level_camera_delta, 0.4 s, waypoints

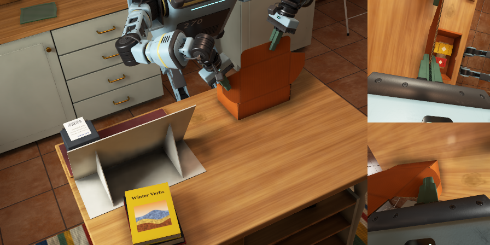R 73 984 1366, 38 91 17, -81 42 -41, 0. L 241 883 1451, -38 90 -20, -44 1 90, 2. Base. Camera 1163, -5 64 77, 100 9 0

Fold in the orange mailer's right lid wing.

R500502547482510491500 L501508499501499500498 B500500500
